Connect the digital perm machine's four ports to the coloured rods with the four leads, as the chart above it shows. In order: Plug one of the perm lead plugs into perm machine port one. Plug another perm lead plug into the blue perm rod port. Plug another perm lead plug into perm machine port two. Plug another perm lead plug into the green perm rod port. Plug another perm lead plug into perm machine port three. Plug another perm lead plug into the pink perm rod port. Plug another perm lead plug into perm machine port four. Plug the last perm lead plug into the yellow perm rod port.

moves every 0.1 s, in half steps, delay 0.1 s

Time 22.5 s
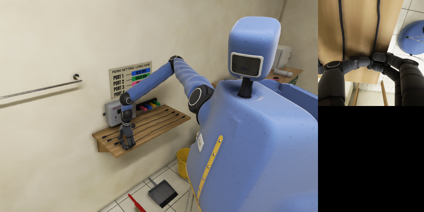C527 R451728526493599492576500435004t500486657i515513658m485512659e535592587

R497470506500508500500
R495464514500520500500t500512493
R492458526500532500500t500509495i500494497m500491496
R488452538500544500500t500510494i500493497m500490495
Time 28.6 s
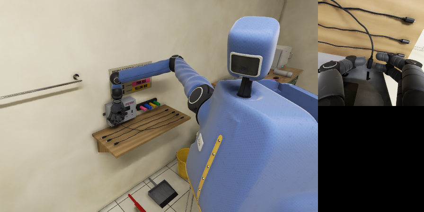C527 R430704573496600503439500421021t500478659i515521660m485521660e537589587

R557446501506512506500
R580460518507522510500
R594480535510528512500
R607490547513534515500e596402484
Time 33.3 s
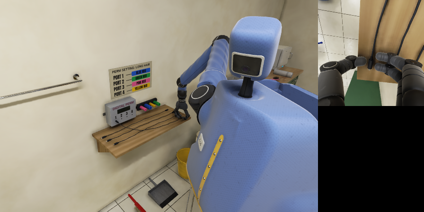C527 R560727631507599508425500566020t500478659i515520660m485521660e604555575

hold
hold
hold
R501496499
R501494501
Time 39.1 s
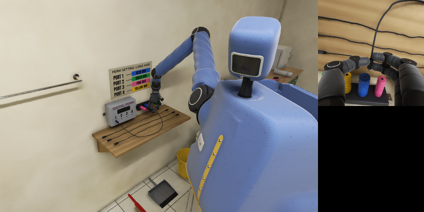C527 R498708625496600504434500425003t500486659i515511659m485512661e570544578

hold
R496496513499498501500
R489496529499496501500
R489498529500496500500
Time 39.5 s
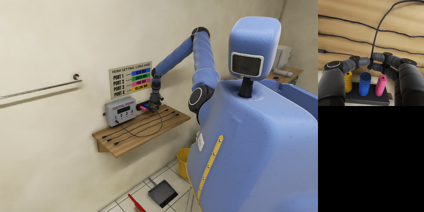C527 R497708628496600503435499424003t500486659i515511659m485512661e569545578

R491498519
R490496513e492522509
R492496509
R493496507
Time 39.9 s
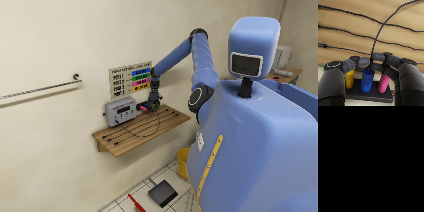C527 R495708631496600503436500423003t500486659i515511659m485512661e568547579

R492496509
R489496512
R488496513
R488496510
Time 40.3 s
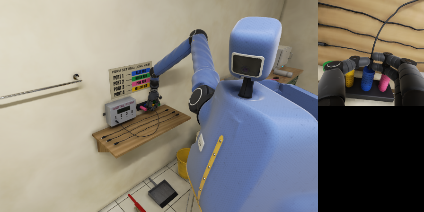C527 R494708633496600503436500423003t500486659i515511659m485512661e566548580

hold
hold
hold
R499496501
R503496497
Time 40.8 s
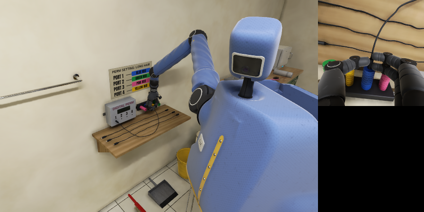C527 R494708633496600503436500423003t500486659i515511659m485512661e566548580

R506498494
R506498494
hold
hold
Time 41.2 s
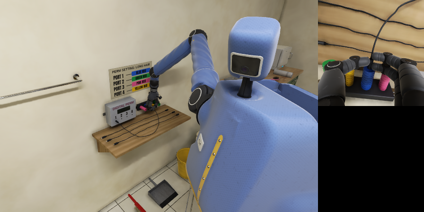C527 R494708633496600503436500423003t500486659i515511659m485512661e567548579

Rt500513491i500491495m500487493
Rt500505496i500498498m500496496
Rt500495500i500506501m500505499
Rt500492501i500509501m500508499
Rt500491501i500510501m500509500
R503496497t500495500i500506500m500506500
Ri500502500m500502500
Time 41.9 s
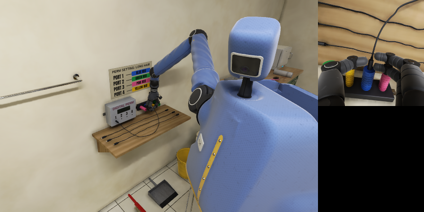C527 R494708632496600503436500423019t500478659i515520660m485520660e567547579

hold
R504486496t500501500
R510466490
R506448473504494501500
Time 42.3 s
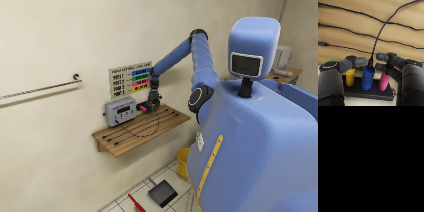C527 R495705632496600503436500423020t500478659i515521660m485521660e568545578

R494442445509484503500
R472452416518472504500
R448472392527460504500
R432486377530452504500
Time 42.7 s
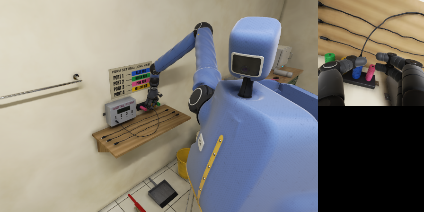C527 R490696616492599515452509413020t500478659i515521660m485521660e572535573

R426492372531448505500
R431494376528448505500
R431496376524448506500
R430500373519448507500
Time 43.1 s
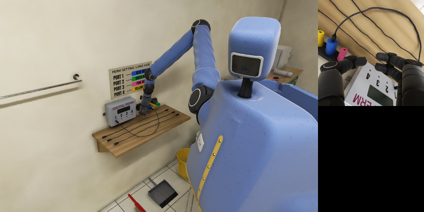C527 R474695590480593530487528405020t500478659i515521660m485521660e566534573

R432504377513448507500e476540522
R431510379506446506500
R431514379500444503500
R431518381494442503500
